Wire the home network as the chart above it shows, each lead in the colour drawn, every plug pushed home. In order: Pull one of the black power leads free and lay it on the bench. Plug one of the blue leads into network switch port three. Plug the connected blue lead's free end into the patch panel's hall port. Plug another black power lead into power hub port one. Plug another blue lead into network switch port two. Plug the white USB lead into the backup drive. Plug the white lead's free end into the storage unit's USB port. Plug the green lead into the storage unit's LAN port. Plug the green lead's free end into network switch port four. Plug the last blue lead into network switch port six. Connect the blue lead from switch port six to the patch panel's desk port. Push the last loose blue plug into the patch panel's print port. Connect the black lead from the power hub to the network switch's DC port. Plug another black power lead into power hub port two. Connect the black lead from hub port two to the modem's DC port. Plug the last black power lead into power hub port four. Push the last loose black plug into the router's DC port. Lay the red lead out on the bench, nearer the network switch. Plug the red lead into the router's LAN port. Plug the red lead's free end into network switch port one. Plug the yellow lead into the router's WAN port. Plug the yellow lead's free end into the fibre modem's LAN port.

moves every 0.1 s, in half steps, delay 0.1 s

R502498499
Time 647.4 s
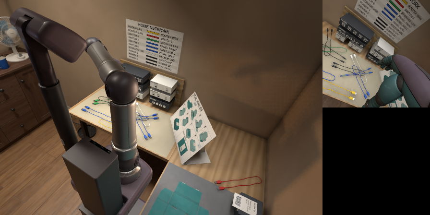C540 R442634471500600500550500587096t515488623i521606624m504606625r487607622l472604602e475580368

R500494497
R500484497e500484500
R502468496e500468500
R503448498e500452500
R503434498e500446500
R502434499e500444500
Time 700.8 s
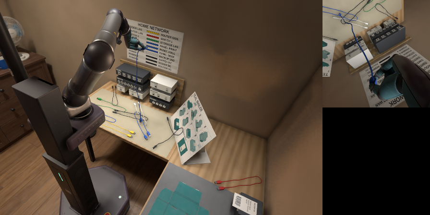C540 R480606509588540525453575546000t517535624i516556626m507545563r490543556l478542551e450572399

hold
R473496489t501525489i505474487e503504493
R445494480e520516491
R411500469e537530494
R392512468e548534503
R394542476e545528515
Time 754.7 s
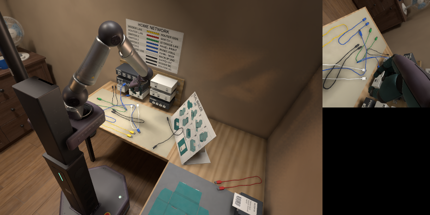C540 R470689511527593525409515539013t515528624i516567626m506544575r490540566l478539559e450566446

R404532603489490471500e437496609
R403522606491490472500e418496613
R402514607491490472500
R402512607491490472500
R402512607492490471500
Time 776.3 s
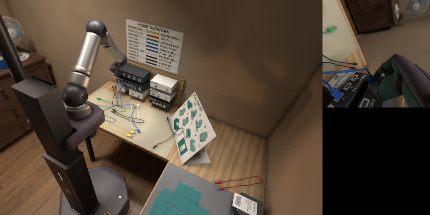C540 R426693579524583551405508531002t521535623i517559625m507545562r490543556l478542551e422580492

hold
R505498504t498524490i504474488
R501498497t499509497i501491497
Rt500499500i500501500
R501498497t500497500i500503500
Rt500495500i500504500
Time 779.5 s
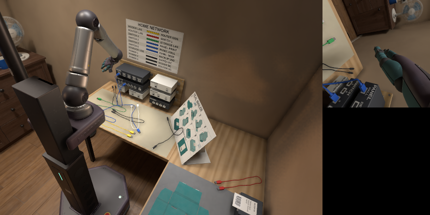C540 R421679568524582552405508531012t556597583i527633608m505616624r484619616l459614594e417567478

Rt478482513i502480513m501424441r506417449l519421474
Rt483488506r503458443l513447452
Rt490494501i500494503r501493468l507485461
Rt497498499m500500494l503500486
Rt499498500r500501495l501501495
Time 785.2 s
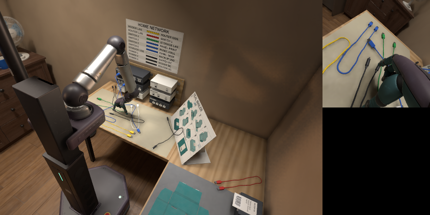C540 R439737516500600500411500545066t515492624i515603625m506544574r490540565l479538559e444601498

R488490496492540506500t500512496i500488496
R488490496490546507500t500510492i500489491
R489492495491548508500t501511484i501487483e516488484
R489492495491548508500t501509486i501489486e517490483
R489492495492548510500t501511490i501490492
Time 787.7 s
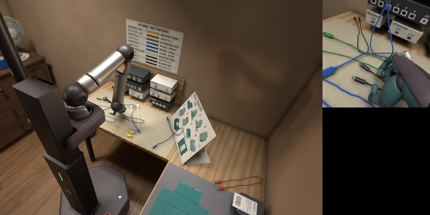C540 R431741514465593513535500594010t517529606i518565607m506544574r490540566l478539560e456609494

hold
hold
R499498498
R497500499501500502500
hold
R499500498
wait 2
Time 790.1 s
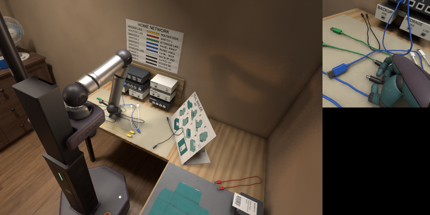C540 R422750517464593513534500594010t517529606i518565607m506544574r490540566l478539560e453619501

hold
Ri501495500
Ri501495500
Rt500501500i501495500
Rt500502500i500498500
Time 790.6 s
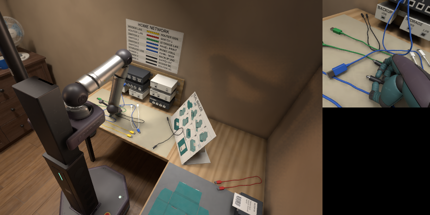C540 R422750517464593513534500594002t517534606i519558608m506544574r490540566l478539560e453619501

Rt500500499i500498499l501500499
Rt500503498i500496498m500500497r500500498l501500498
Rt501505497i501494497r500500497l501500497
Rm500500497r500500497
Rt501506498i501494497m500500497r500500497l501500497
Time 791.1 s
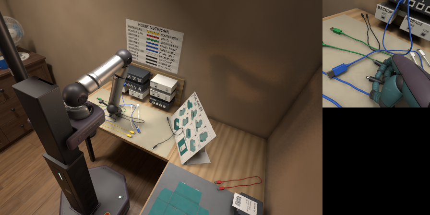C540 R422750517464593513534500594000t518535606i519556608m506544572r490540564l479539557e453619501

Rm500500497r500500497
Rm500500497r500500497l500500498
Rm500500497r500500497l500500498
hold
R502482499t501510495i502490495m500500497r500501498l500501498e491480501
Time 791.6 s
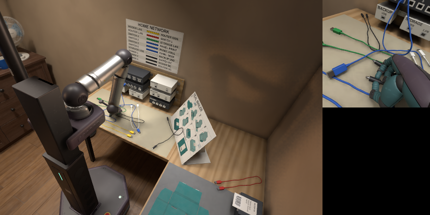C540 R422750517464593513534500594000t518535606i519556608m507544567r490540559l479539554e453619501

R502452499t501516491i503485491
R499416498498502501500t502516491i504485490m500501498
R501386497496504501500t502517490i503484489m500501498r499501499l500501499
R501368497492510503500
R502360496486516505500r500501499l500501499
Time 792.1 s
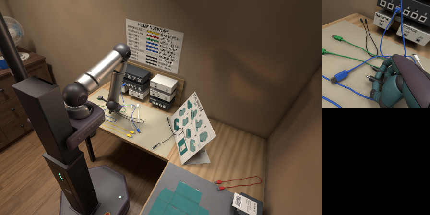C540 R422736517464593512535501594000t518535606i519556608m507545563r490541558l478541552e449601496

R514360493480524509500
R532368487475530513500r500501499l500501499
R558386482474534515500
R579412474474534515500
R593432472475532517500
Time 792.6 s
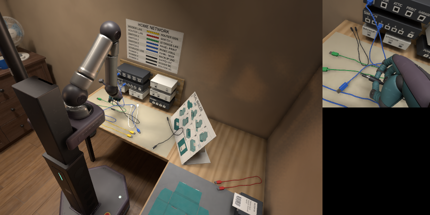C540 R427710515459591506551518584000t518535606i519556608m507545563r490542556l478542551e443571470

R585438475477528516500
R574436480480526514500
R563428486484524511500
R558412489481528515500e531496359
R555392491479530519500e509492369
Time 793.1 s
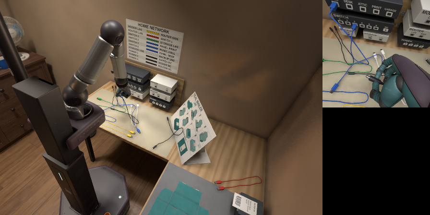C540 R443697511451587501563535569000t518535606i519556608m507545563r490542556l478542551e454567441

R550374492480534524500e486486388
R544366494479534526500e470482411
R543364495481536528500e463482436
R544364496482536530500e462482456
R542364498483536531500e464482469
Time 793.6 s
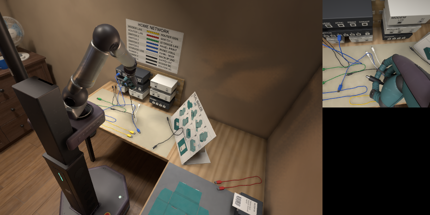C540 R453671510438578503570554546000t518535606i519556608m507545563r490542556l478542551e448564423

R538364498486536532500e466484480
R532362500486536532500e469486487
R526360499488536532500e471488493
R522360500488536532500e476488497
R517360500491536533500e480490499
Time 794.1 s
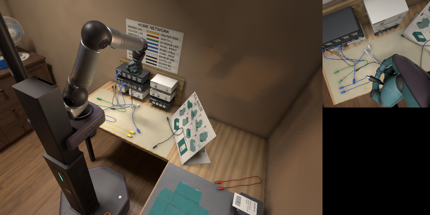C540 R460643510425564515566572522000t518535606i519556608m507545563r490542556l478542551e441560420

R514360503492536535500e484492501
R512358504495536535500e487494502
R514358503497536534500e491498501
R514362503497536534500e498500501
R519380506500536534500
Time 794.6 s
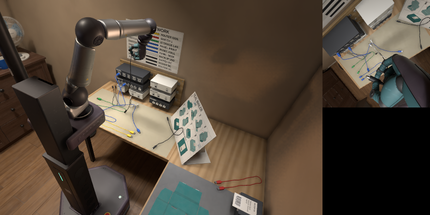C540 R463613512418547533550586503000t518535606i519556608m507545563r490542556l478542551e438559420

R525404512501534533500
R524438510503526525500
hold
hold
hold
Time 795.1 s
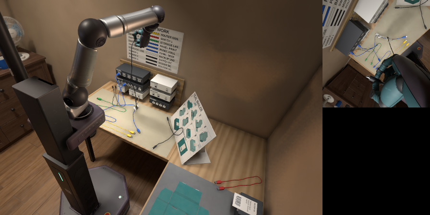C540 R467597514419532549534594495000t518535606i519556608m507545563r490542556l478542551e440560421

hold
hold
hold
hold
R496500498
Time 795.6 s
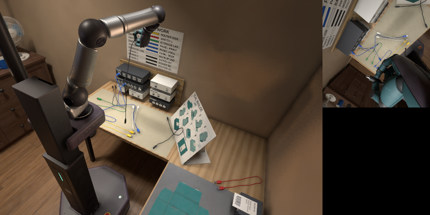C540 R467597515419532549534594496000t518535606i519556608m507545563r490542556l478542551e441560421

hold
hold
hold
hold
hold
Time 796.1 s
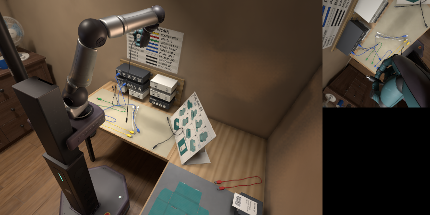C540 R467597514419532549534594496000t518535606i519556608m507545563r490542556l478542551e440560421

hold
hold
hold
hold
hold
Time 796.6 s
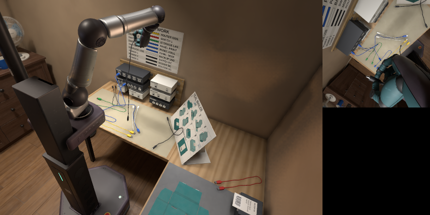C540 R467597514419532549534594496000t518535606i519556608m507545563r490542556l478542551e440560421

hold
hold
hold
hold
Rt503516491i503483488r500501499
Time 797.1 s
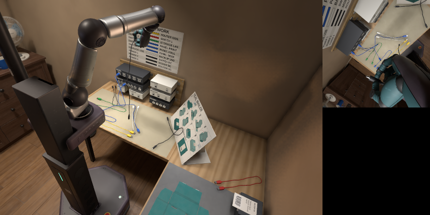C540 R467597514419532549534594496000t518535606i519556608m507545563r490542556l478542551e440560421

hold
hold
hold
hold
hold
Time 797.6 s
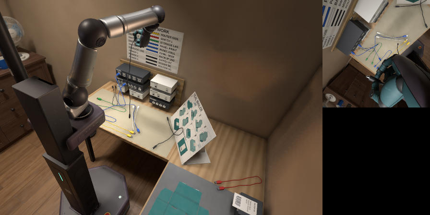C540 R467597514419532549534594496000t518535606i519555608m507545563r490543556l478542551e440560421

hold
hold
hold
hold
hold
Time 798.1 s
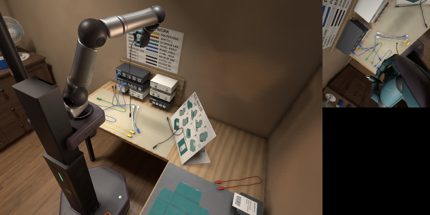C540 R467597514419532549534594496000t518535606i519555608m507545563r490543556l478542551e440560421

hold
hold
hold
hold
hold
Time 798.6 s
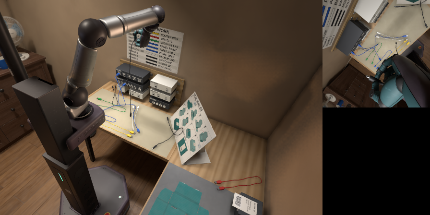C540 R467597514419532549534594496000t518535606i519555608m507545563r490543556l478542551e440560421

hold
hold
hold
hold
hold
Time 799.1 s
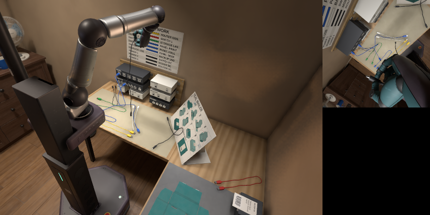C540 R467597514419532549534594496000t518535606i519555608m507545563r490543556l478542551e440560421

hold
hold
hold
hold
hold
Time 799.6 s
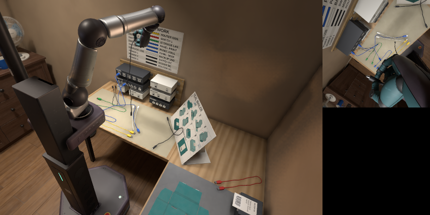C540 R467597514419532549534594496000t518535606i519555608m507545563r490543556l478542551e440560421

hold
hold
hold
hold
hold
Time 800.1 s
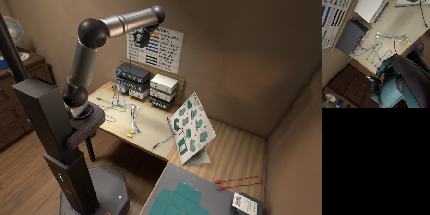C540 R467597514419532549534594496000t518535606i519555608m507545563r490543556l478542551e440560421

hold
hold
hold
hold
hold
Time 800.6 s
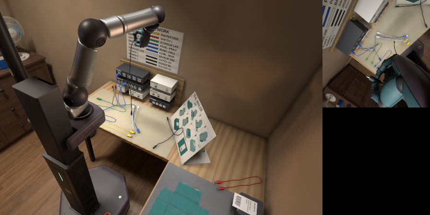C540 R467597514419532549534594496000t518535606i519555608m507545563r490543556l478542551e440560421

hold
hold
hold
hold
hold
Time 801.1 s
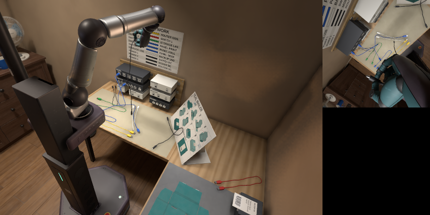C540 R467597514419532549534594496000t518535606i519555608m507545563r490543556l478542551e440560421

hold
hold
hold
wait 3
R519502475
R538504449
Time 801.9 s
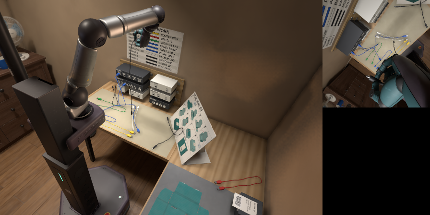C540 R467597514419532549534594496000t518535606i519555608m507545563r490543556l478542551e440560420

R563506419499502496500t501516492
R578506402499504491500e502506467
R586506392496504483500e498504465
R588510388497506478500e493504466
R586522392495506475500e488502469
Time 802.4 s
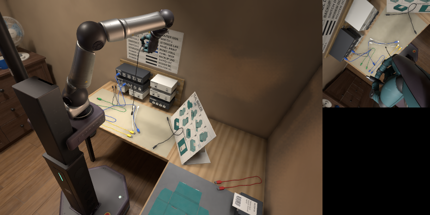C540 R483599496422538550541591494000t518535606i519555608m507545563r490543556l478542551e440561414

R583540399496508473500e488502472
R573568415493508473500e487500475
R560594436493508473500e485498479
R546618461492506471500e487498485
R536630482494508470500e492498491
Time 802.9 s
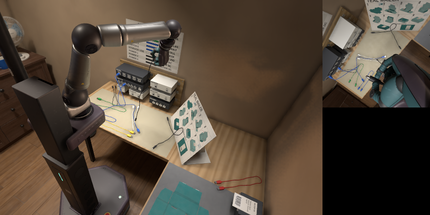C540 R498614480434553552556582488000t518535606i519555608m507545563r490543556l478542551e438561409

R531634503494508470500
R530634516492508471500
R532632529492508471500
R533630538492508471500
R534630545492508471500e548518523
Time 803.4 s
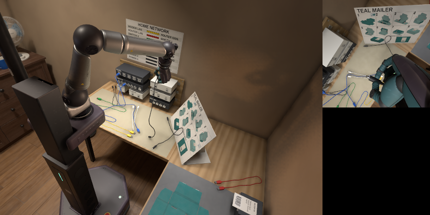C540 R505642482448567552570569481000t518535606i519555608m507545563r490543556l478542551e441562410

R531628549492510471500e554522533
R526628552492510471500
R519628555492510471500
R504628558492508471500
R491628560491508472500
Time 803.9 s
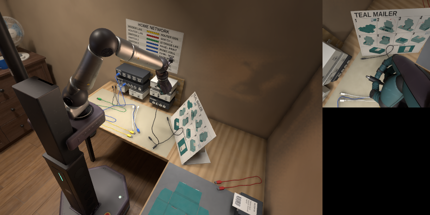C540 R512669492465579551580553474000t518535606i519555608m507545563r490543556l478542551e452566420

R479626561491510472500
R471620559491510472500e509512650
R467606554493508476500e495514657
R468592549492506479500e478518661
R471580542494506480500
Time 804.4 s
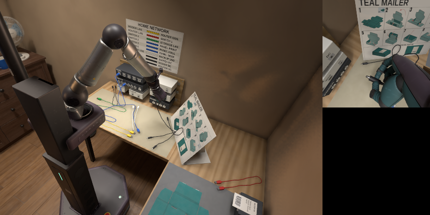C540 R508693504481586547587537466000t518535606i519555608m507545563r490543556l478542551e455569447

R473574538493506483500
R473570535494506485500
R474566533494506485500
R474568533493506483500
R467578537492506481500
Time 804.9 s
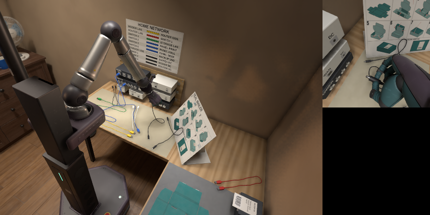C540 R503709511492590544588526462000t518535606i519555608m507545563r490543556l478542551e438580485

R462588543490506478500
R456598552490506475500
R456602562490506475500
R470594577492506479500
R491580592494504485500
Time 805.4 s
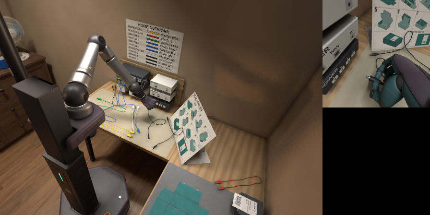C540 R495728522508592537590510457000t518535606i519555608m507545563r490543556l478542551e410611513

R509558591496502491500
R519542580
R516522552
R508510529
hold
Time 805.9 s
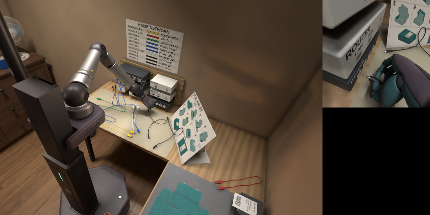C540 R498737536512593535589505456000t518535606i519555608m507545563r490543556l478542551e413619515

hold
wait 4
R503498498
hold
hold
hold
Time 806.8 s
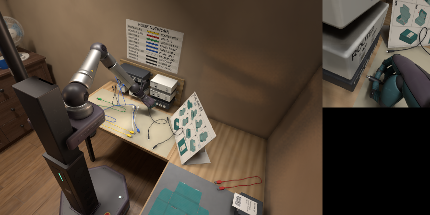C540 R498737537512593536590505456000t518535606i519555608m507545563r490543556l478542551e413619515

R501498497
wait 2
R501498494494502502500
R499496491489502505500
R499496488484502509500
R496496488482502510500
R498496490
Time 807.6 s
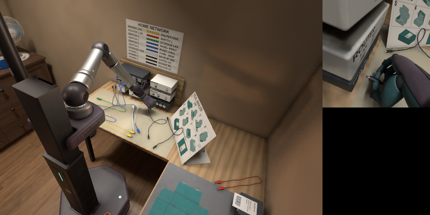C540 R498737535510595530589505455000t518535606i519555608m507545563r490543556l478542551e420614513

hold
R499498496497500502500
hold
hold
hold
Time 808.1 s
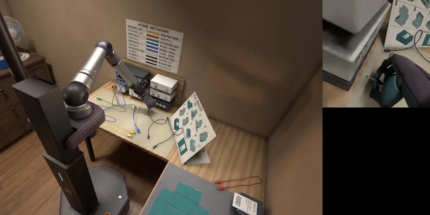C540 R497737534507597525589505454000t518535606i519555608m507545563r490543556l478542551e423613512

hold
hold
R504498509
R508500519
R510500522
R511500519
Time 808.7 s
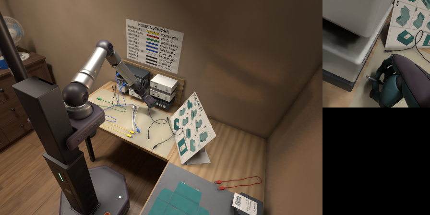C540 R498737537507597525589505454000t518535606i519555608m507545563r490543556l478542551e424613511

R509498513
R506498513
R505500511
R506500508
hold
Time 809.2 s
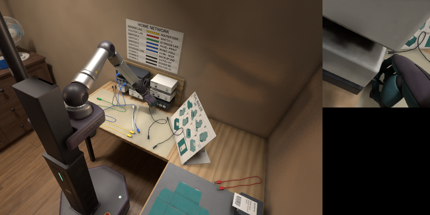C540 R500737539507597525588505454000t517535606i519555608m507545563r490543556l478542551e426614511

hold
hold
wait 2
R502498506500502500500t503519490i504481485
R502498510500506500500t504519489i505480484
R505498514500508500500
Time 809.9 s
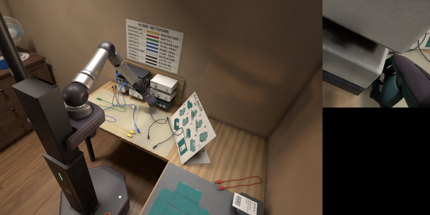C540 R500737540507597525588505453000t517536606i519555608m507545563r490543556l478542551e427614511

R506496515500510500500
R507496517502510499500
R508496519502510499500
R509496523
R509496523501506502500
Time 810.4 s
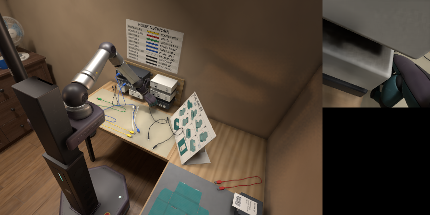C540 R500737541510597524585505447000t516536606i519555608m507545563r490543556l478542551e428616511

R507496517
Rt505520488i505481486
hold
R506496515502498499500
hold
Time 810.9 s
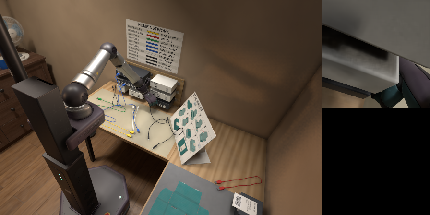C540 R501737542509597523583505445000t514536606i518556608m507545563r490543556l478542551e429616511

hold
hold
R502498506t503510495i502489494
R501498497t501500500i500499500
Rt500498500i500502500
